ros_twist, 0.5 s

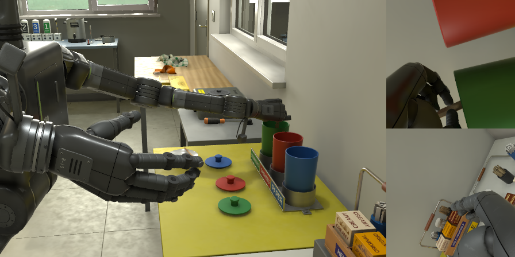R 384 -469 460, 64 76 -8, 70 -63 -34, 96, tips 15 -12 123, 21 106 124, 4 106 125, -13 107 122, -28 104 102. L 713 454 181, 35 84 -40, -93 33 -13, 0, tips 18 -35 106, 19 -56 108, 7 -44 65, -10 -42 58, -22 -41 53. Base. Camera 433 -979 662, -2 94 -34, 100 1 0

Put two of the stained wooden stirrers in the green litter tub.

right_twist: {linear: {x: 0.000, y: 0.000, z: 0.000}, angular: {x: 0.00, y: 0.00, z: 0.00}}
right_gripper: {position: 0.096}
right_thumb: {thumb_x: 0.000, thumb_y: 0.000, thumb_z: 0.000}
right_index: {index_x: 0.000, index_y: 0.000, index_z: 0.000}
right_middle: {middle_x: 0.000, middle_y: 0.000, middle_z: 0.000}
right_ring: {ring_x: 0.000, ring_y: 0.000, ring_z: 0.000}
right_little: {little_x: 0.000, little_y: 0.000, little_z: 0.000}
left_twist: {linear: {x: -0.001, y: -0.001, z: 0.018}, angular: {x: 0.00, y: 0.00, z: 0.00}}
left_gripper: {position: 0.006}
left_thumb: {thumb_x: 0.000, thumb_y: 0.013, thumb_z: 0.005}
left_index: {index_x: -0.002, index_y: -0.015, index_z: 0.004}
left_middle: {middle_x: 0.000, middle_y: 0.000, middle_z: 0.004}
left_ring: {ring_x: 0.000, ring_y: 0.000, ring_z: 0.002}
left_little: {little_x: 0.000, little_y: 0.000, little_z: 0.002}
cmd_vel: {linear: {x: 0.000, y: 0.000}, angular: {z: 0.000}}
